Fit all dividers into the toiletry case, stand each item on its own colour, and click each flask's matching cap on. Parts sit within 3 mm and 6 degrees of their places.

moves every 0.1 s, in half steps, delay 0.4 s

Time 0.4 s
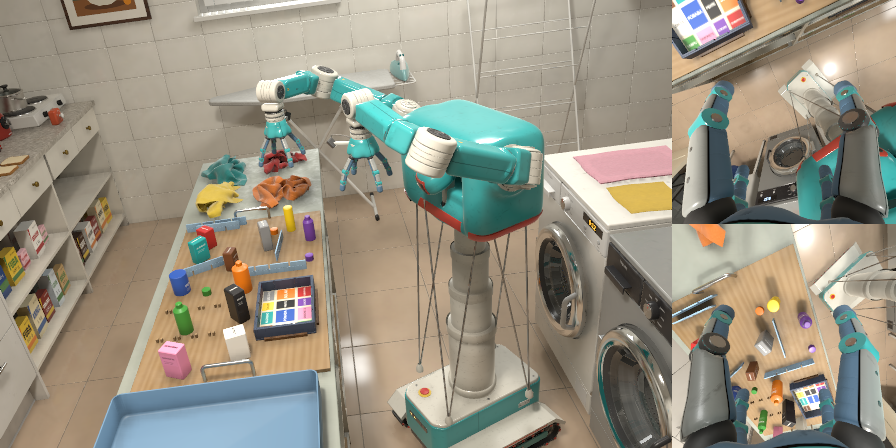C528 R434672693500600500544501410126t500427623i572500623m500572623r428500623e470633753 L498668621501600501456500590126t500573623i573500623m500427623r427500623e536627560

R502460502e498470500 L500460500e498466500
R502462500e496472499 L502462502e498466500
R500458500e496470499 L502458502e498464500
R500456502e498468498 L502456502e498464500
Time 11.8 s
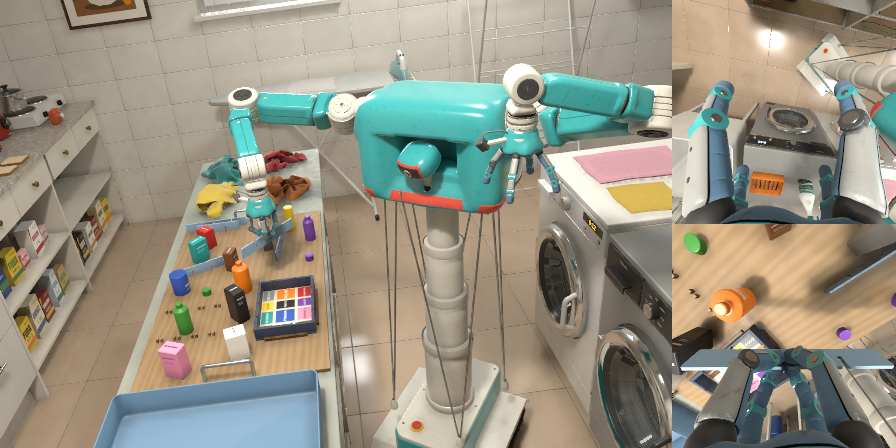C528 R422706624499600499596501529002t500492622i508500623m500508623r493500623e412631693 L578643536500600501415500552126t500573623i573500623m500427623r427500623e647613540

R512496473500424500500
R512498473500424500500
R514498472500422500500
R515498474498422500500
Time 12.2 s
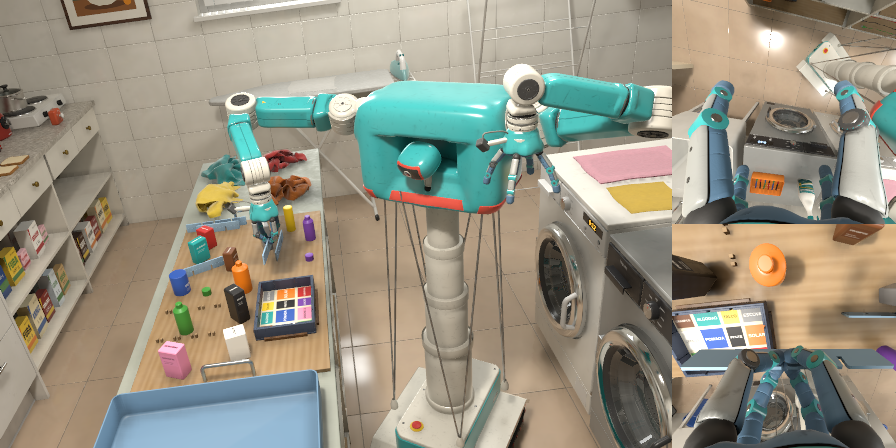C528 R425707618499600500564501577002t500492622i508500623m500508623r493500623e411633687 L578643536500600501415500552126t500573623i573500623m500427623r427500623e647613540

R513498475498424500500
R513498475500424500500e499504469
R515496474500422502500e499504467
R514496472500422502500t500525481i464500464e500508471
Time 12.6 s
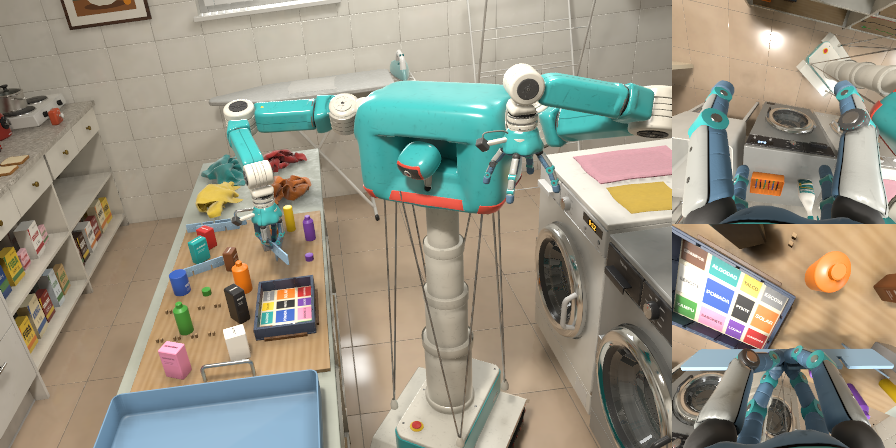C528 R428707612499600499510501599002t500492622i508500623m500508623r493500623e410636680 L578643535500600501415500552126t500573623i573500623m500427623r427500623e647613540

R513498475500424500500e500508471
R513498475500424500500e501506469
R514496472498422500500e502502471
R515498474498422500500
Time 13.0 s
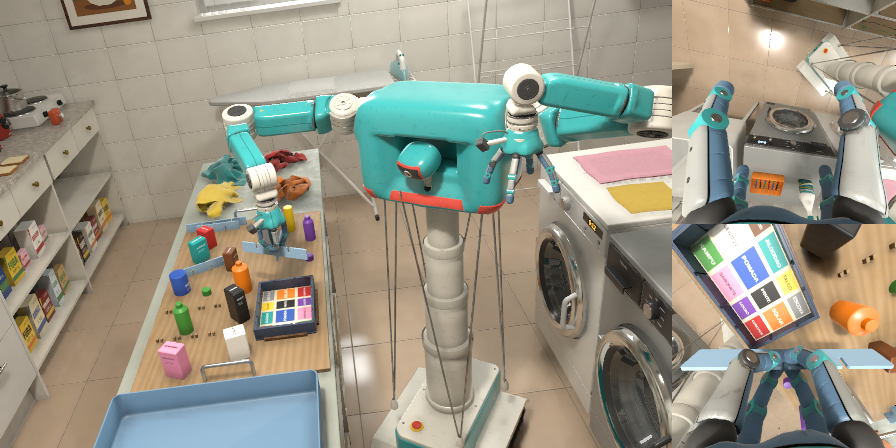C528 R431707606499600500454500589002t500492622i508500623m500508623r493500623e410638674 L578643535500600501415500552126t500573623i573500623m500427623r427500623e647613540

R515496474500422500500
R513498475500422500500
R512498473500424500500
R514500472498424502500
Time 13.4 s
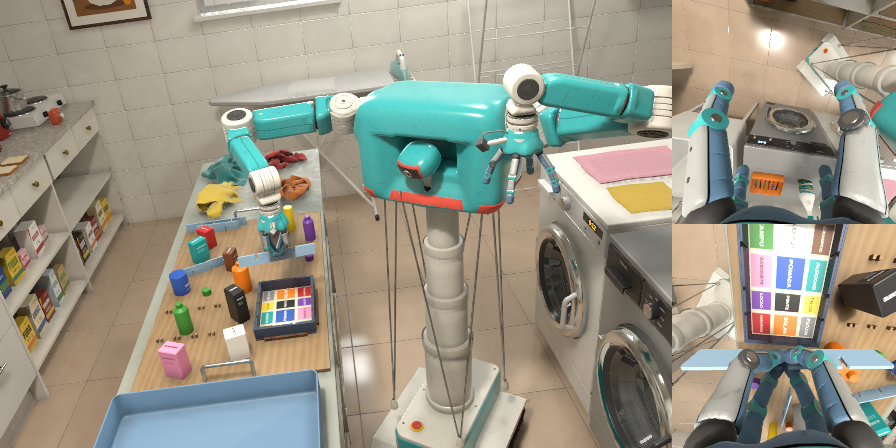C528 R434707600499600499412500548002t500492622i508500623m500508623r493500623e410639667 L578643535500600501415500552126t500573623i573500623m500427623r427500623e647613540

R515502474498422500500
R513510475500422500500
R513520475500424502500
R511534477498434502500
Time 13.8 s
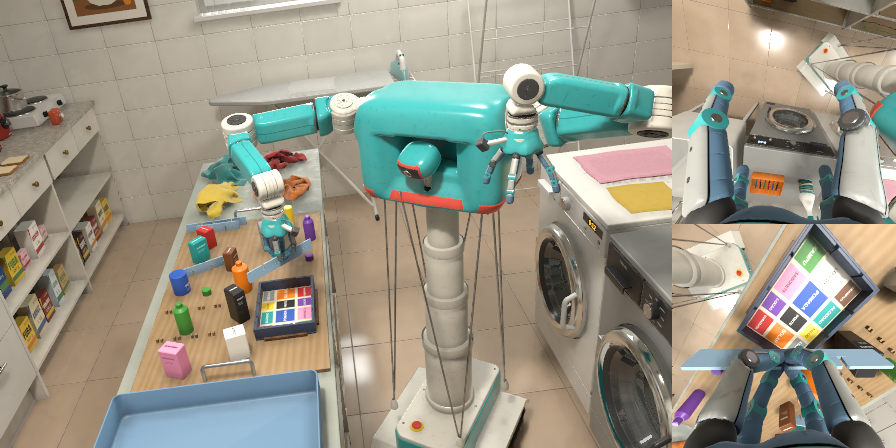C528 R436707594499600499400499492002t500492622i508500623m500508623r493500623e411640661 L578643536500600501415500552126t500573623i573500623m500427623r427500623e647613540

R510546481500446500500
R508552490500462500500
R505552495500478500500
R502548498498490500500
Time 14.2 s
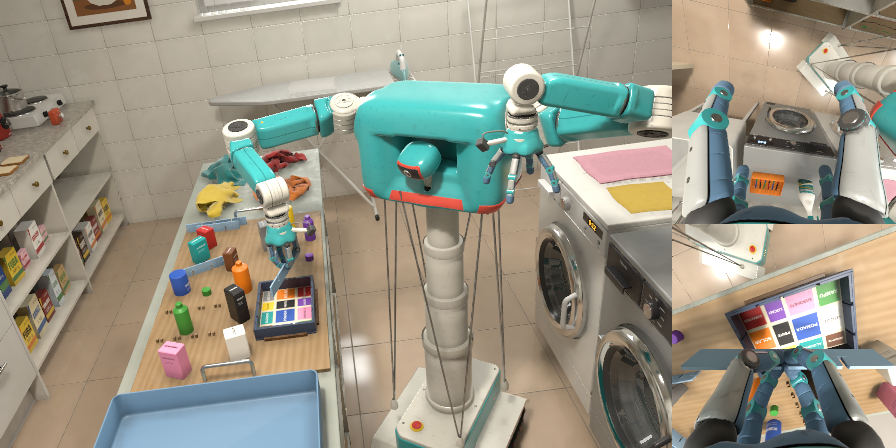C528 R439712588499600499419499441002t500492622i508500623m500508623r493500623e413644654 L578643535500600501415500552126t500573623i573500623m500427623r427500623e647613540

R500540500498496500500
R500520502
R500504502500500500500
R502496502
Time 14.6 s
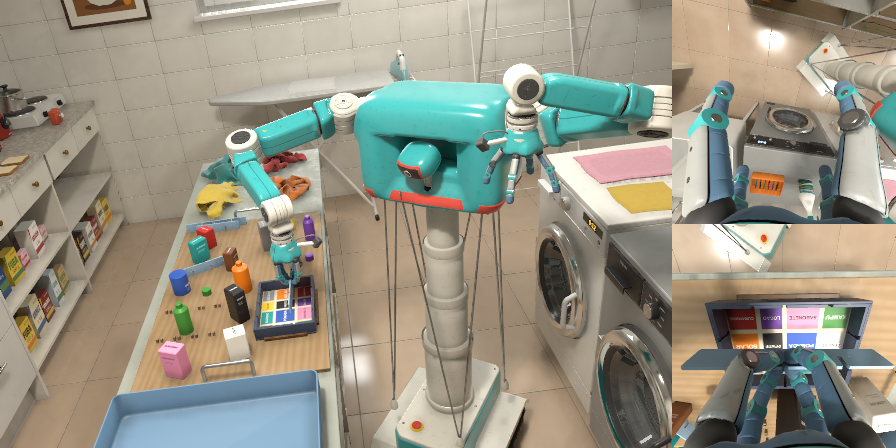C528 R440724586500600499433499426002t500492622i508500623m500508623r493500623e415650651 L578643536500600501415500552126t500573623i573500623m500427623r427500623e647613540

hold
hold
R500498502502500502500
R502500502503498503500
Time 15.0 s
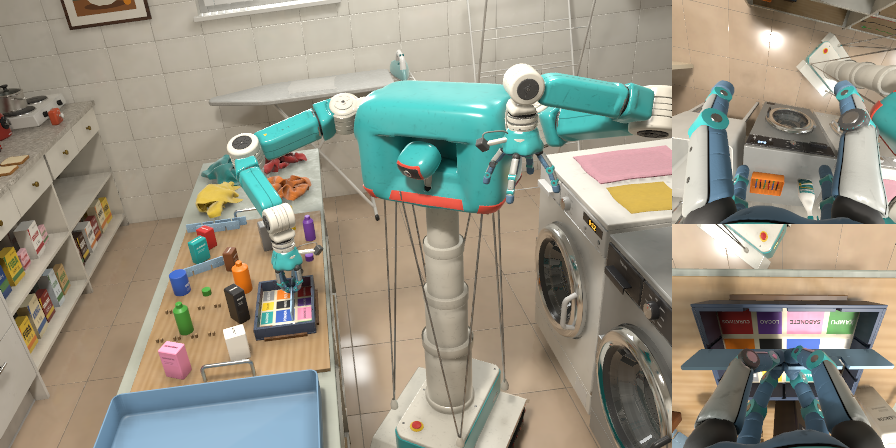C528 R440727586500600499433499425002t500492622i508500623m500508623r493500623e415652651 L578643536500600501415500552126t500573623i573500623m500427623r427500623e647613540

R502504502503498503500i464500463r536500465
R502506502
R502506500500500502500
R502504500
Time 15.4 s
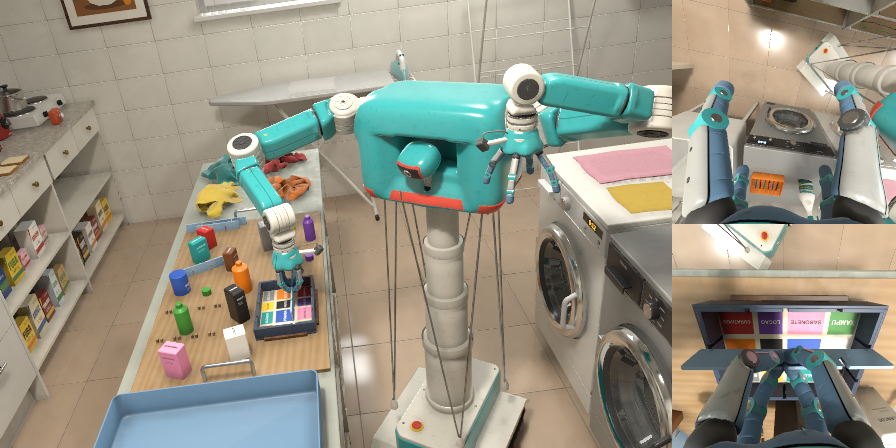C528 R440727586498600500434499425002t500492622i508500623m500508623r493500623e415652650 L578643536500600501415500552126t500573623i573500623m500427623r427500623e647613540

R500502500
R500504498498500500500
R500504500
R500506502496500499500
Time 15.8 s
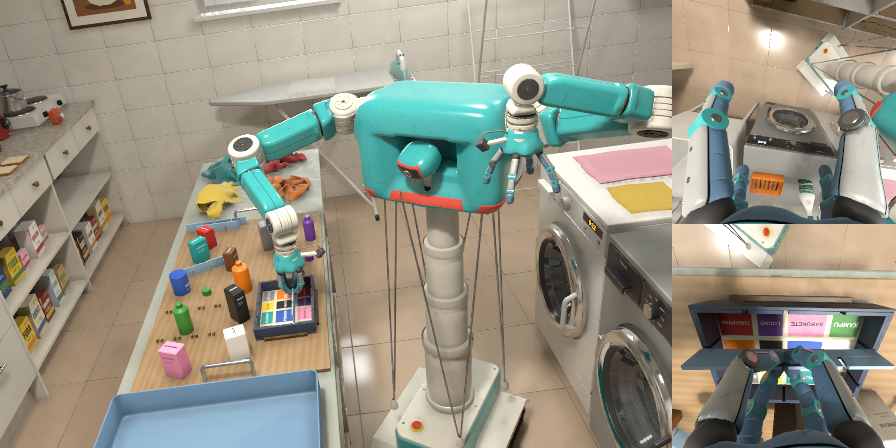C528 R440729586497600501434499425002t500492622i508500623m500508623r493500623e416653649 L578643536500600501415500552126t500573623i573500623m500427623r427500623e647613540

R502506502494500499500
R502506502
R500506502
R501508504
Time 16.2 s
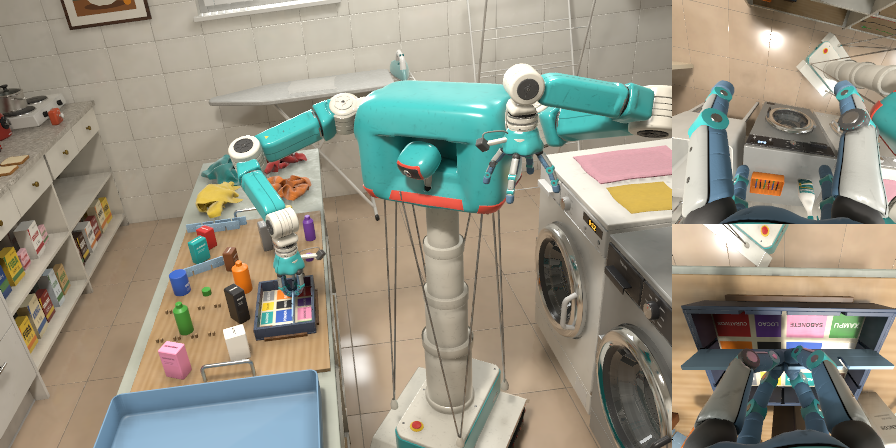C528 R440730586497600499434498425002t500492622i508500623m500508623r493500623e416654649 L578643536500600501415500552126t500573623i573500623m500427623r427500623e647613540

R501510504
R500510502
R500508502
R500508502
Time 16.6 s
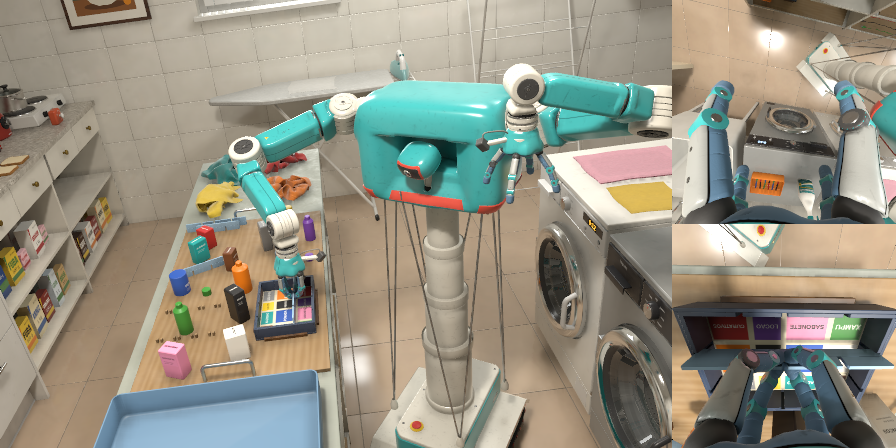C528 R440733586497600498434496425002t500492622i508500623m500508623r493500623e416655650 L578643535500600501415500552126t500573623i573500623m500427623r427500623e647613540

R500508502
R502508502
R502508502
R500504502
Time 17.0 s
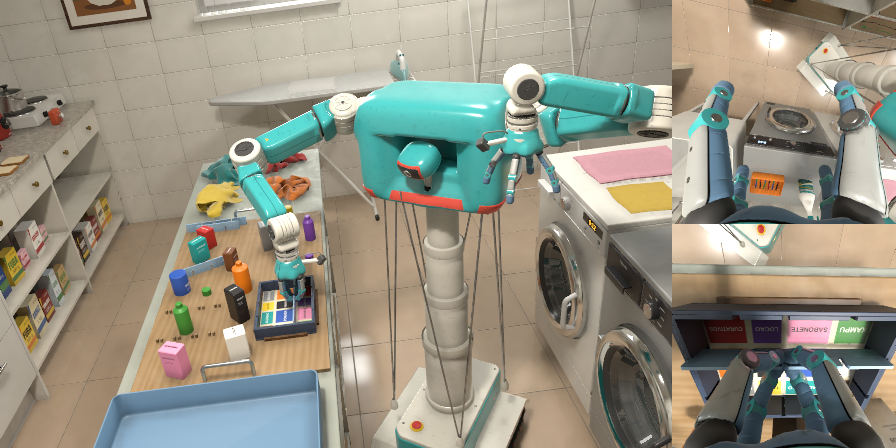C528 R440735586497600498434496425002t500492622i508500623m500508623r493500623e416656650 L578643535500600501415500552126t500573623i573500623m500427623r427500623e647613540

R500500502
hold
hold
hold
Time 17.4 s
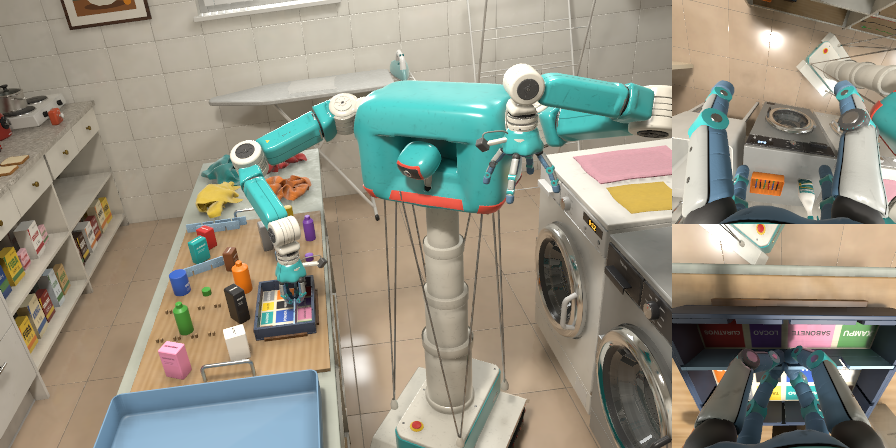C528 R440737586497600498434496425002t500492622i508500623m500508623r493500623e417657650 L578643536500600501415500552126t500573623i573500623m500427623r427500623e647613540

hold
R501498504t500524481i463500462m500463463
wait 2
Rt500514491i476500482m500476483r523500484
Rt500501499i497500499m500497499r503500499
Rt500499500i501500500m500501500r499500500
Rt500498500i503500500m500502500r498500500
Rt500497499i503500499m500503499r497500499
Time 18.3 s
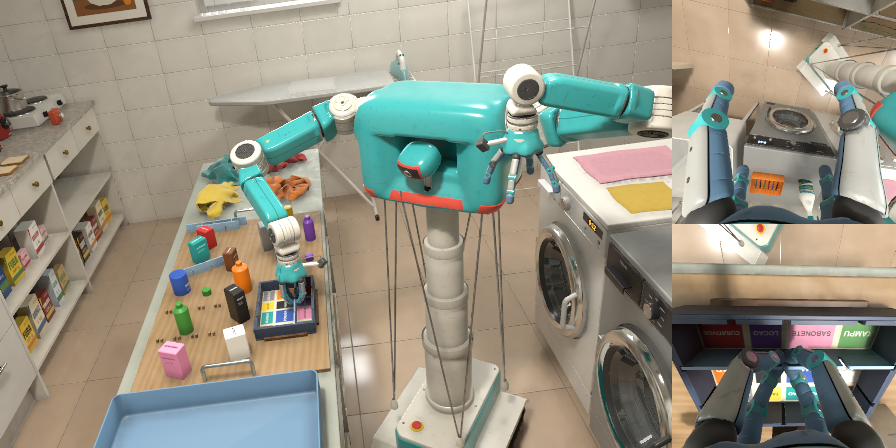C528 R440737586497600497434496425002t500492622i508500623m500508623r493500623e416657650 L578643535500600501415500552126t500573623i573500623m500427623r427500623e647613540

R500500502t500495500i505500500m500506500r493500500
Rt500494501i506500500m500507500r493500500
Rt500495501i504500500
Rt500499501i502500500m500502500r498500500
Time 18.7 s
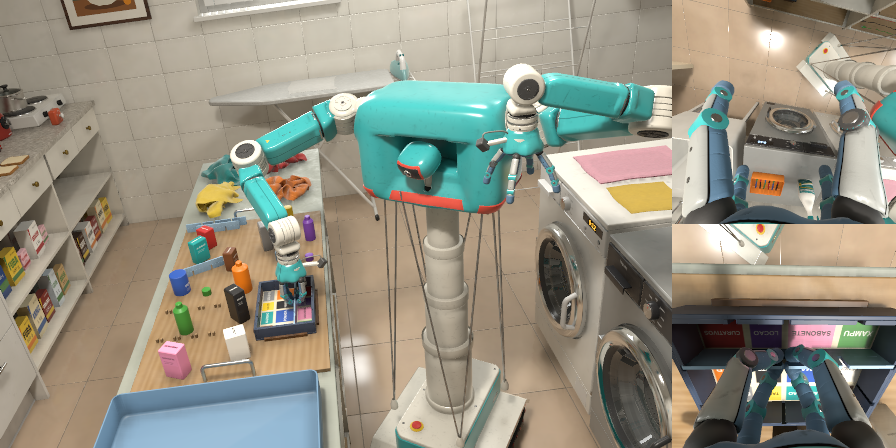C528 R440737586497600498434496425008t500489622i511500623m500510623r490500623e416657650 L578643535500600501415500552126t500573623i573500623m500427623r427500623e647613540

hold
hold
hold
R500484502498502500500
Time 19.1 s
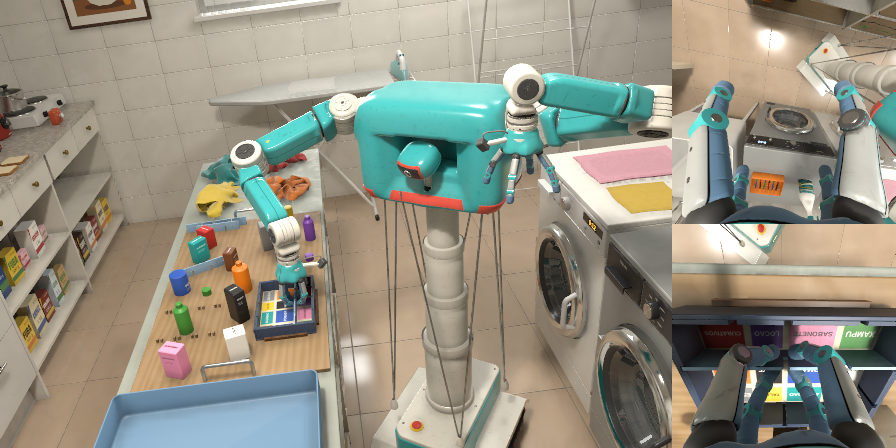C528 R440737586497600498434496425020t500483623i516500623m500516623r484500623e417658650 L578643536500600501415500552126t500573623i573500623m500427623r427500623e647613540

R497460507498504500500
R490442521498516498500t500499500i501500500m500501500r499500500e483462526
R475434543495542497500e476456557
R463442562493562495500e475456579
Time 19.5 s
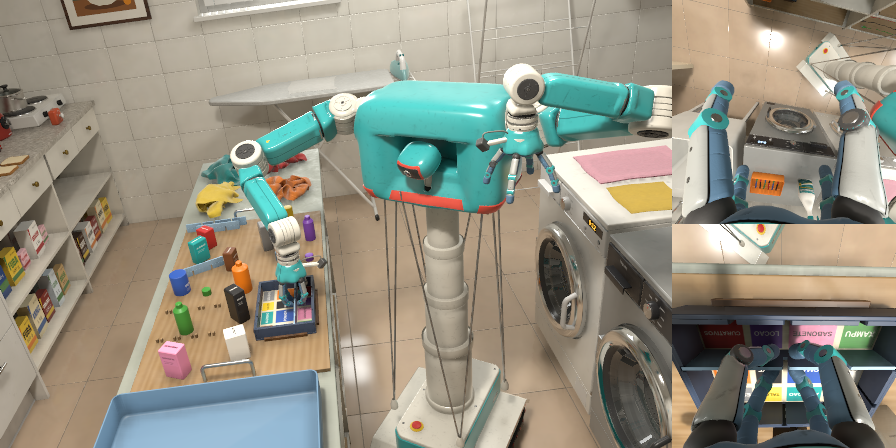C528 R440737586497600498434496425019t500484623i516500623m500516623r484500623e416657650 L578643536500600501415500552126t500573623i573500623m500427623r427500623e647613540

R455464576493572495500t500499500
R454482578492578493500
R454492578492580492500
R454496578494578491500
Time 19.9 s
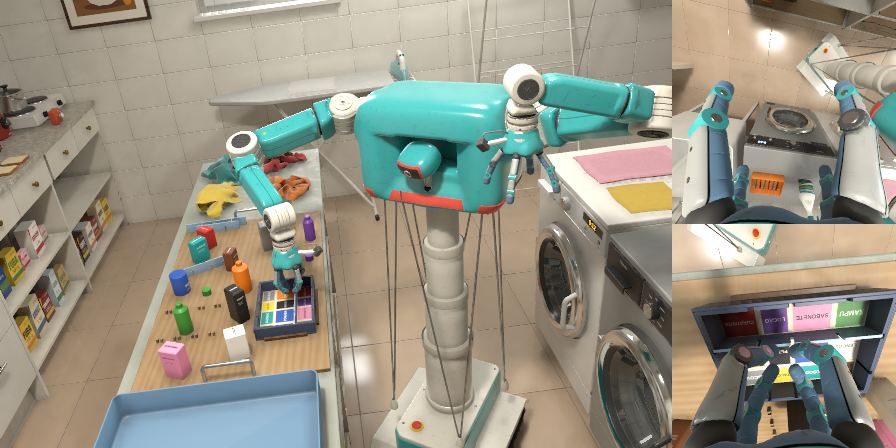C528 R436725592497600495419495441020t500483623i517500623m500517623r483500623e412648662 L578643535500600501415500552126t500573623i573500623m500427623r427500623e647613540

R454498580493578489500
R454500578492578490500
R452498578492576490500
R454498578493576487500
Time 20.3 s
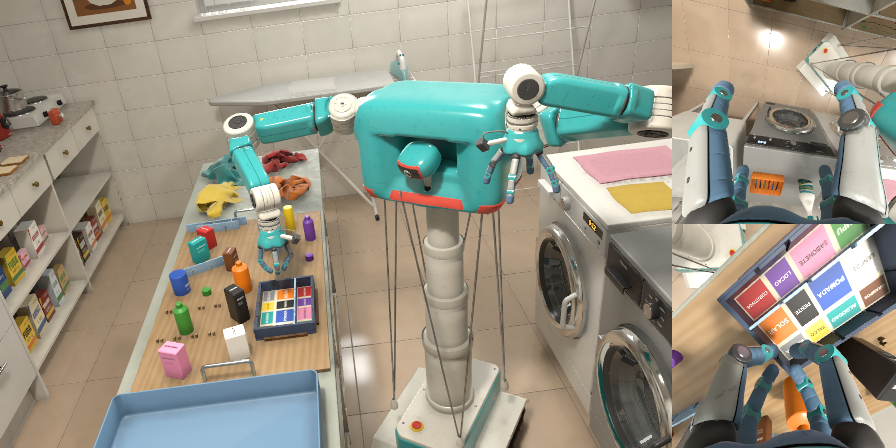C528 R426722609498599490400498496021t500483623i517500623m500517623r483500623e410642682 L578643536500600501415500552126t500573623i573500623m500427623r427500623e647613540

R454498578495576487500
R452498578495578485500
R452498578493578485500
R452498578493576485500
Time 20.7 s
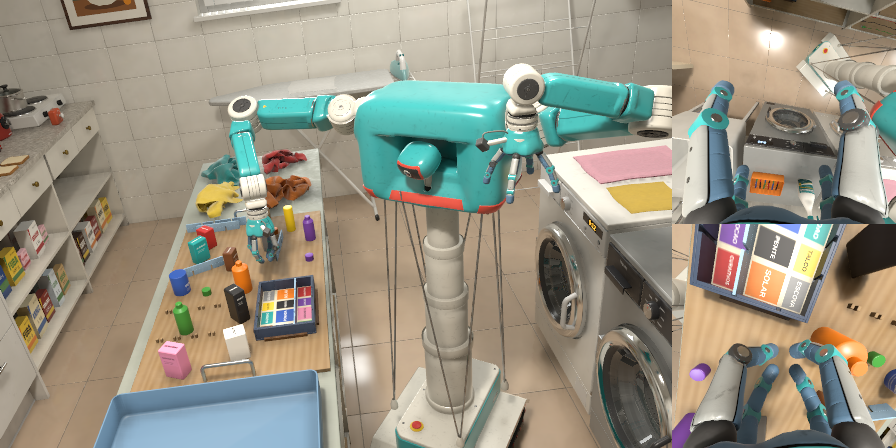C528 R416722626499599485415507552022t500482623i517500623m500517623r483500623e414634700 L578643536500600501415500552126t500573623i573500623m500427623r427500623e647613540

R454498578494574483500
R454498578494576481500
R451498576494576481500
R452498578494576481500
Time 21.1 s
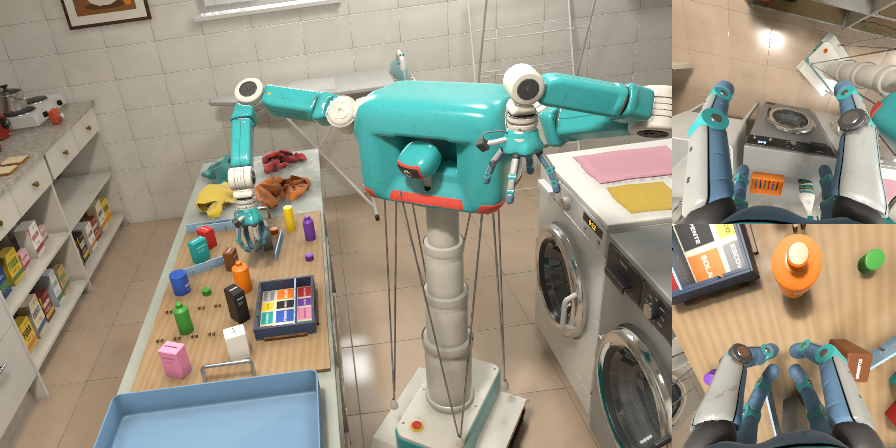C528 R406722643500598480460518590022t500482623i517500623m500517623r483500623e420624710 L578643536500600501415500552126t500573623i573500623m500427623r427500623e647613540

R454498578494574481500
R454500580495574479500
R454500578495574477500
R454498578493574477500
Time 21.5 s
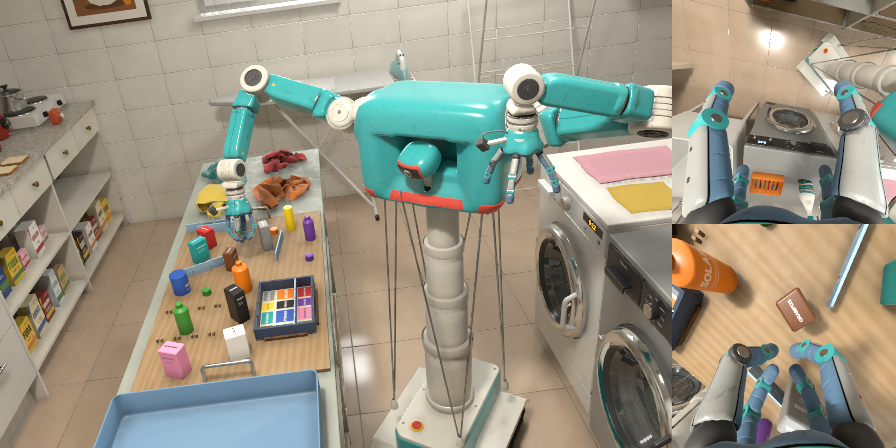C528 R395722660500597475518525595022t500482623i517500623m500517623r483500623e424618715 L578643536500600501415500552126t500573623i573500623m500427623r427500623e647613540

R454498578492574475500
R456498577494574475500
R455500576494574473500
R453500576494572473500
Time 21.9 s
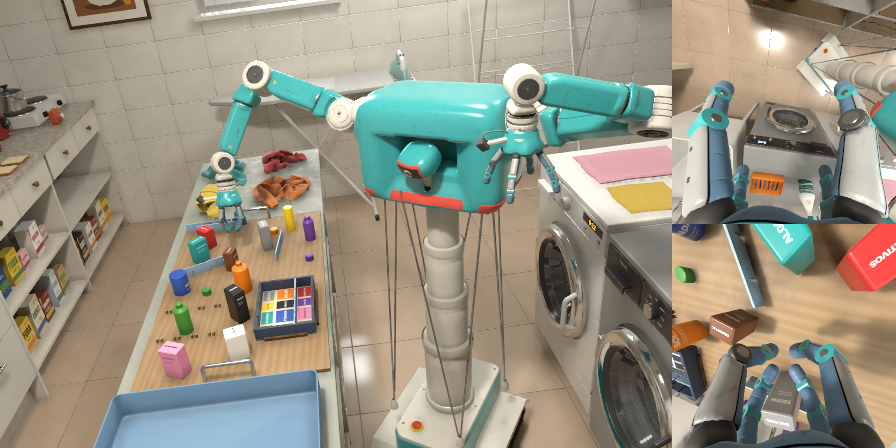C528 R385722677501595470570521568022t500482623i517500623m500517623r483500623e425616716 L578643536500600501415500552126t500573623i573500623m500427623r427500623e647613540

R453498576494572473500
R454500578495574470500
R454504578495572470500e476566485
R456508571496564472500e480580484
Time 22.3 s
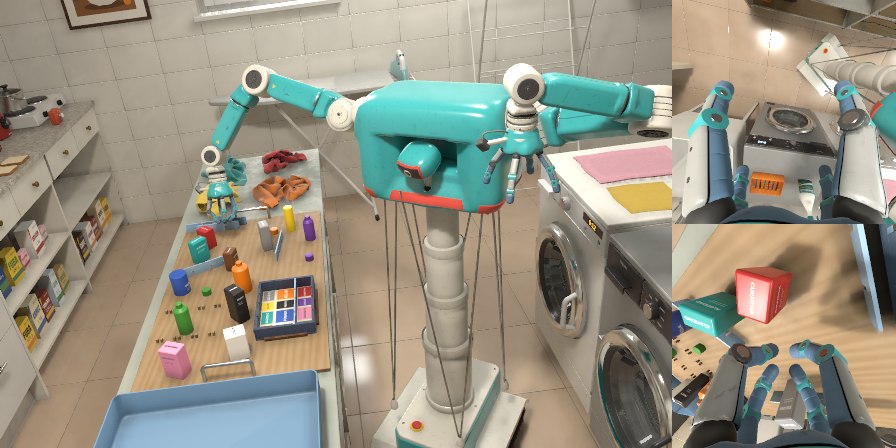C528 R375722694501594465598506519022t500482623i517500623m500517623r483500623e424621716 L578643536500600501415500552126t500573623i573500623m500427623r427500623e647613540

R463512553495550479500
R474518547498540482500
R482516531499526488500
R489516517499514496500
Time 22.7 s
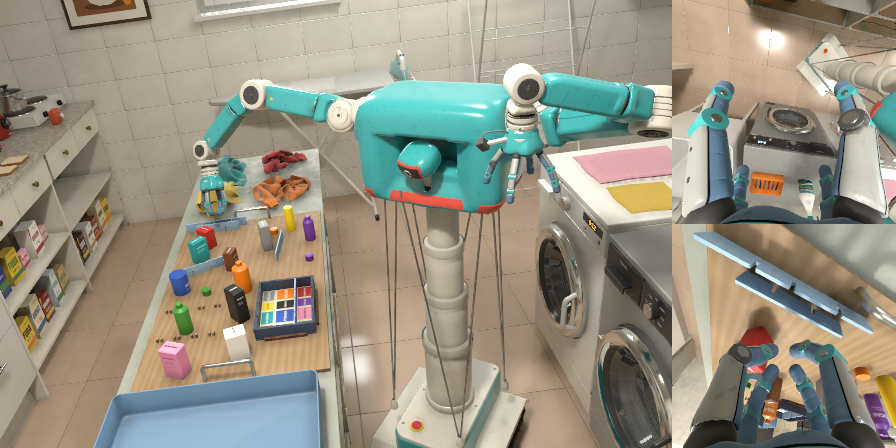C528 R365723710502592460592483466022t500482623i517500623m500517623r483500623e419635714 L578643536500600501415500552126t500573623i573500623m500427623r427500623e647613540

R494516510500508500500e513586493
R501512504e519592492
R502506500500502500500e513552495
Re502512500
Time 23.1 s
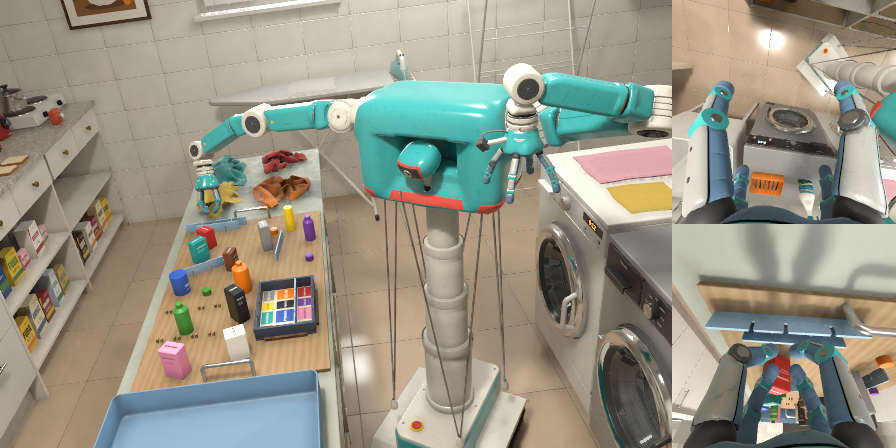C528 R360727719503591458577471444022t500482623i517500623m500517623r483500623e420654712 L578643536500600501415500552126t500573623i573500623m500427623r427500623e647613540

hold
hold
hold
hold
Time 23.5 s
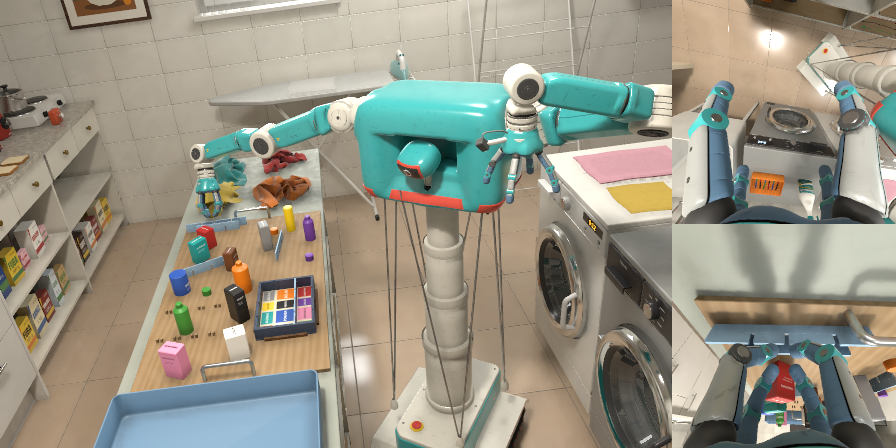C528 R360730719502591458575471441022t500482623i517500623m500517623r483500623e422666711 L578644536500600501415500552126t500573623i573500623m500427623r427500623e647613540

hold
hold
hold
hold
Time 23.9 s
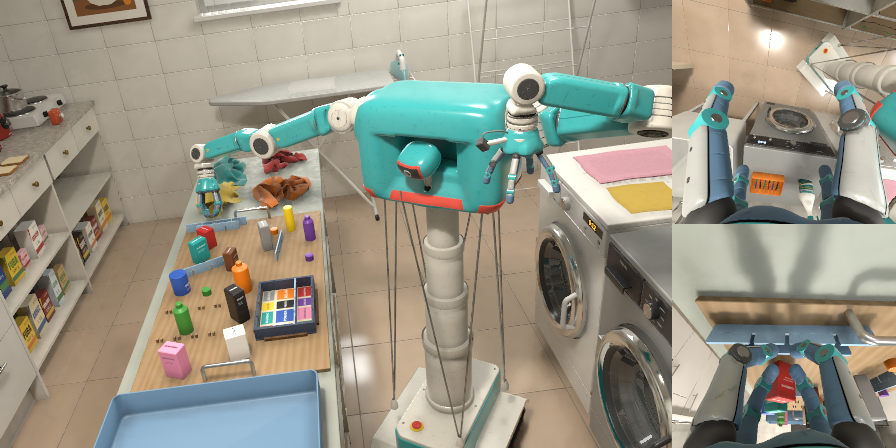C528 R359730719502591458576471441022t500482623i517500623m500517623r483500623e422666711 L578643536500600501415500552126t500573623i573500623m500427623r427500623e647613540

R500494502
R499488506e491474506
R497484507500502500500e485448507
R498480502e485440507
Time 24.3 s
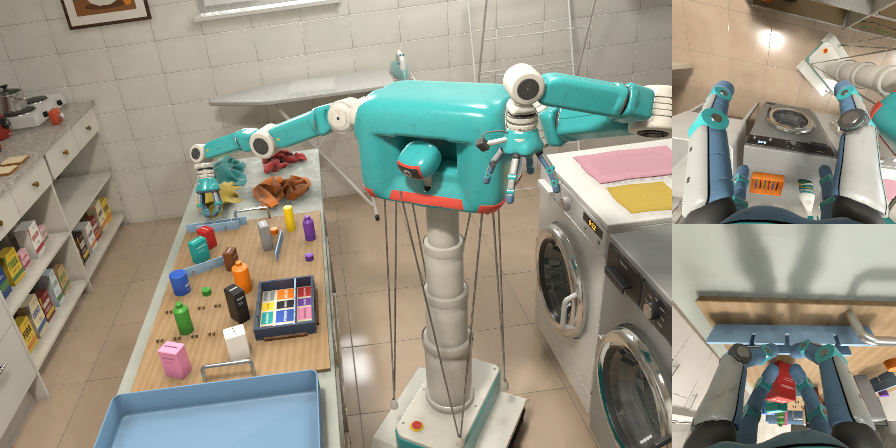C528 R359730719502591458576471441022t500482623i517500623m500517623r483500623e422666711 L578643536500600501415500552126t500573623i573500623m500427623r427500623e647613540

R500480500e492444508
R503480497
R503486497500498500500
R502490498
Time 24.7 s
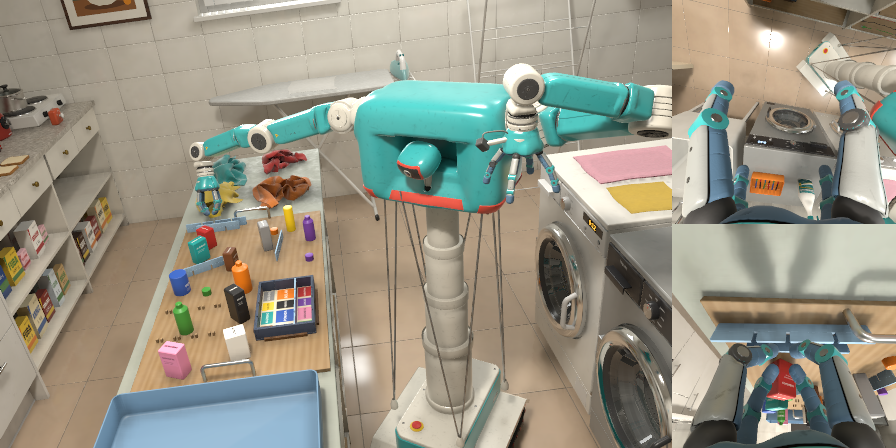C528 R359728720502591458575471441022t500482623i517500623m500517623r483500623e420657712 L578643536500600501415500552126t500573623i573500623m500427623r427500623e647613540

hold
hold
hold
L500500502
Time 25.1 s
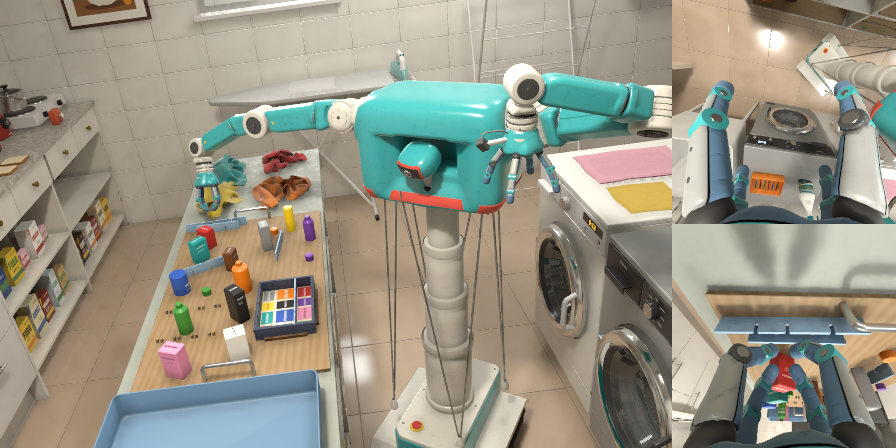C528 R359724720502591458576471441022t500482623i517500623m500517623r483500623e419649714 L578643536500600501415500552126t500573623i573500623m500427623r427500623e647613540

Re500500502 L500506500e497518495
R500496500e500498502 L500512500e494532491
Re498496502 L502520500e493540489
Re501496504 L502524500e494544491
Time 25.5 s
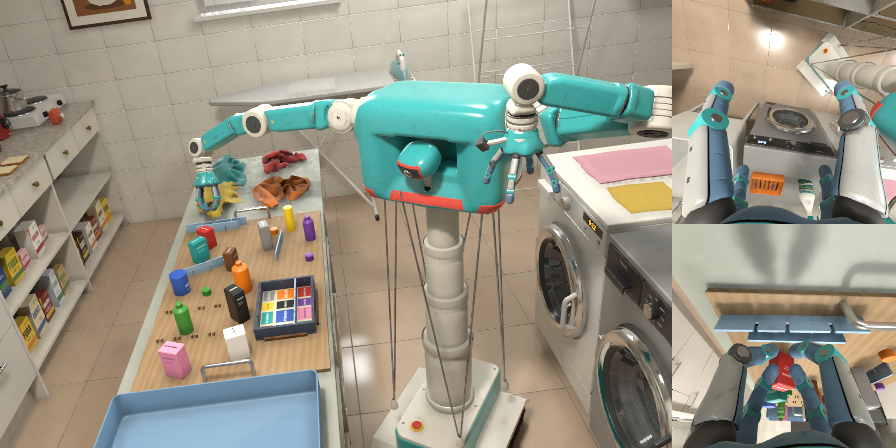C528 R359724719502591458576471441022t500482623i517500623m500517623r483500623e419649714 L578643536500600501415500552126t500573623i573500623m500427623r427500623e647613540

Re501498504 L500530502e494548491
Re500500502 L500532502e492552492
Re503502503 L500536502e494554491
Re503506503 L500538500e494554491
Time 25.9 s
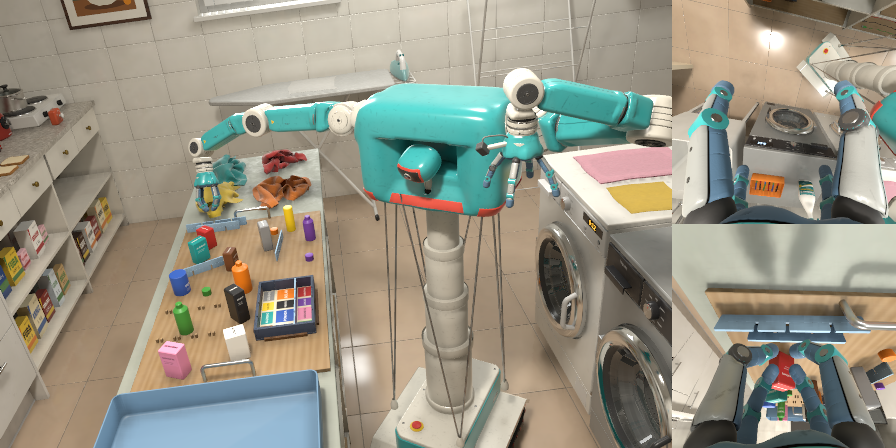C528 R359724719502591458576471441022t500482623i517500623m500517623r483500623e419648714 L578647535500600501415500552126t500573623i573500623m500427623r427500623e646621538

Re502508502 L500536500e494550493
Re504510501 L500534502e494548493
Re505510503 L500530502e494546493
R500498500e502510502 L502526500e494540493
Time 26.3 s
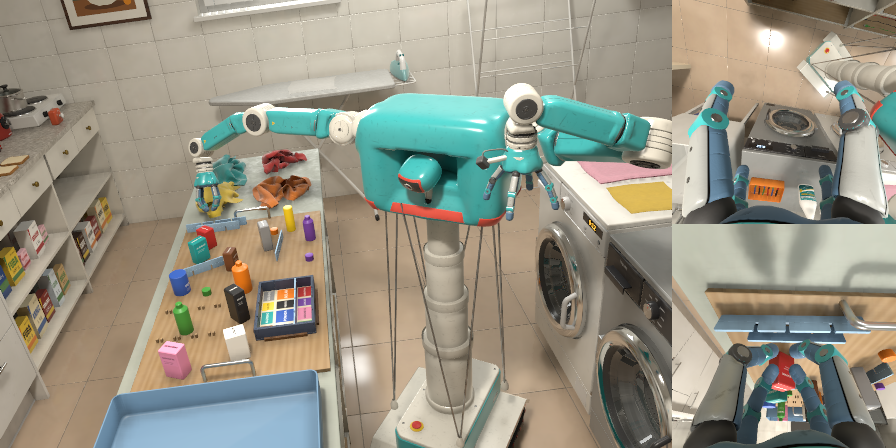C528 R359724719502591458576471441022t500482623i517500623m500517623r483500623e420649715 L578656536500600501415499552126t500573623i573500623m500427623r427500623e645633536

Re502510500 L502520500e494532493
L500512502e497520497
L500506502e498510498
R500498502
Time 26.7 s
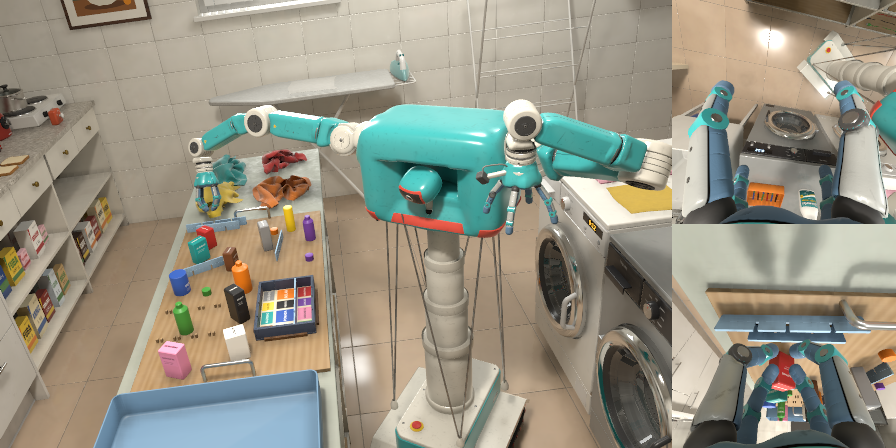C528 R359724719502591458576471441022t500482623i517500623m500517623r483500623e421651715 L578663536500600501415500552126t500573623i573500623m500427623r427500623e643643535

hold
hold
R500502500
R502518500500500498500
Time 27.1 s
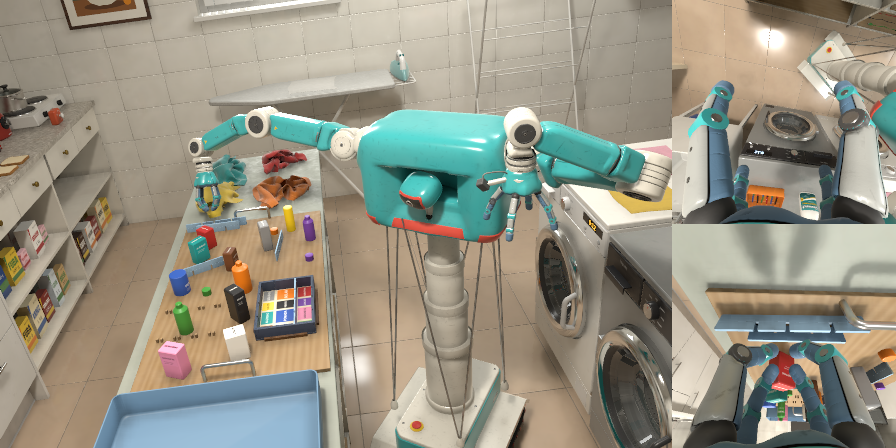C528 R359724719502591458576471441022t500482623i517500623m500517623r483500623e421651715 L578666536500600501415499552126t500573623i573500623m500427623r427500623e643645534

R504536499
R506546501
R504546501t500505500i497500500m500496500r504500500
R502538500500500498500i496500500m500495500r505500500
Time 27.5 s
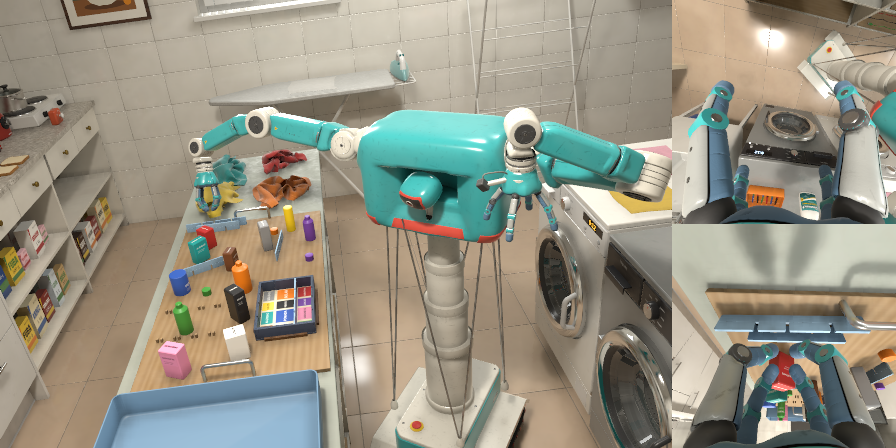C528 R359725719502591458576471441022t500482623i517500623m500517623r483500623e421653715 L578666536500600501415499552126t500573623i573500623m500427623r427500623e643645534

R502530500t500506500i496500500m500495500r505500500
R502516500t500506500i496500500m500495500r505500500
Rt500505500i496500500m500495500r505500500
Rt500500499i496500501m500499500r501500500
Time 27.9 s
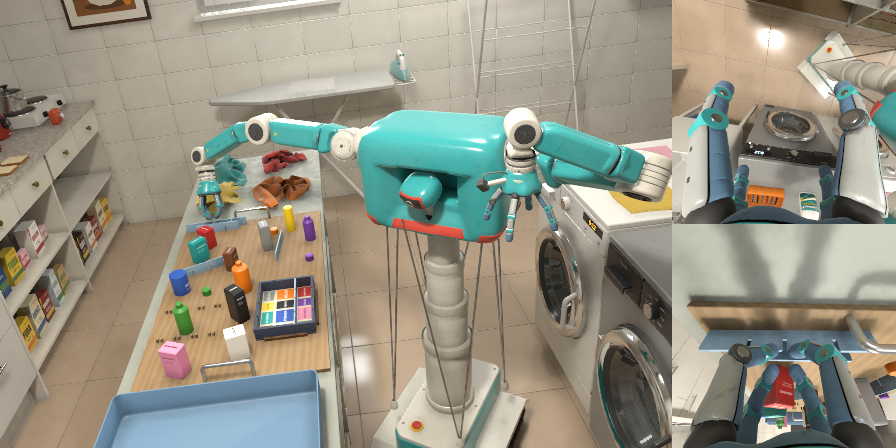C528 R360735719503590457575470441018t500485623i516500623m500516623r484500623e420660715 L578666536500600501415499552126t500573623i573500623m500427623r427500623e643645534

Rt500499499i495500500r500500499
R500500500t500508496i493500496m500490495r510500495
Rt500519489i477500483m500474482r526500483
Rt500527481i467500470m500464469r536500470
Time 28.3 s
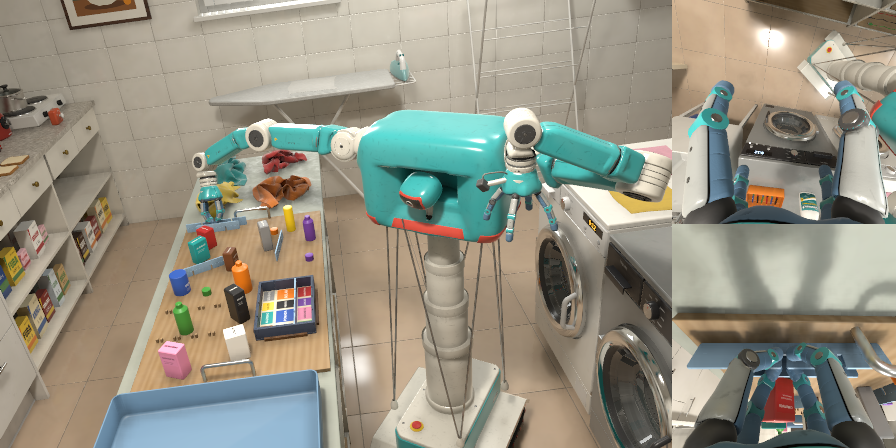C528 R360738719503590457575470441009t500490624i512500623m500512624r488500624e419662714 L579666536500600501415499552126t500573623i573500623m500427623r427500623e643645534

Rt500528477i465500466m500463465r537500465
Rt500527478i466500467m500464466r536500466
R500492502 L500494502
R500480502e504482507 L500482502e500484500
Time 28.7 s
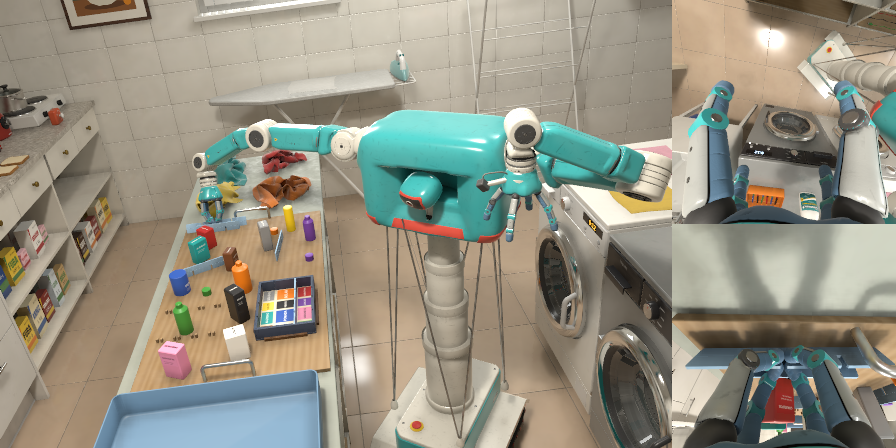C528 R360738719504590457575469441003t500492622i508500622m500509622r491500622e419662714 L578666536500600501415499552126t500573623i573500623m500427623r427500623e643645534

R500466500e507466511 L500466500e500466502
R500454502e507456511 L502452502e500456502
R502446502e507450511 L502446502e498454500
R500444500e506448509 L500446500e496452501
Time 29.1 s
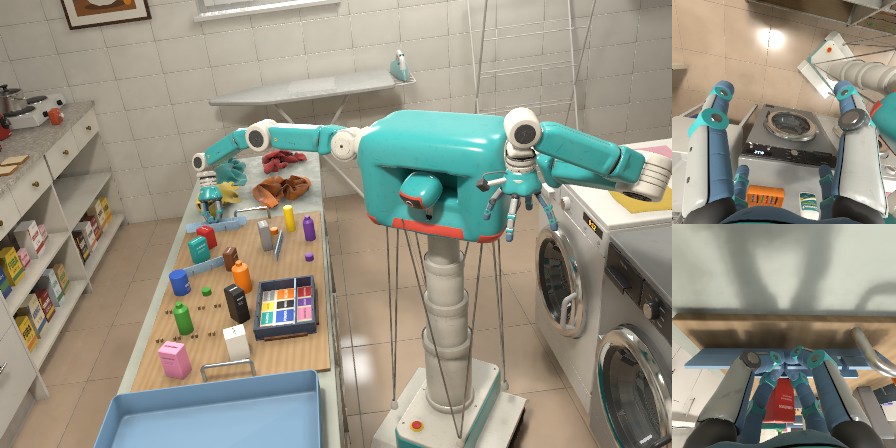C528 R360737719504590457575469441002t500493622i508500622m500508622r492500622e420660715 L578665536500600501415500552126t500573623i573500623m500427623r427500623e643644534

R500452500e503456505 L500452500e498456500
R500456502e503460505 L500454500e500456500
R500456502e504460507 L500456500e500456500
R502464502e503466505 L500462502e502460502
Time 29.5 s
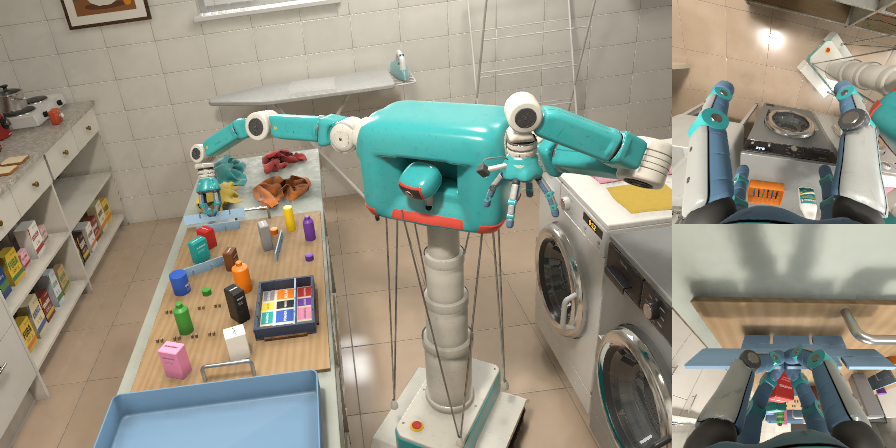C528 R360726719503590458575470441002t500493622i508500622m500508622r492500622e421650717 L578655536500600501415499552126t500573623i573500623m500427623r427500623e642634534

R502478502e503480505 L500478502e504472501
hold
hold
hold
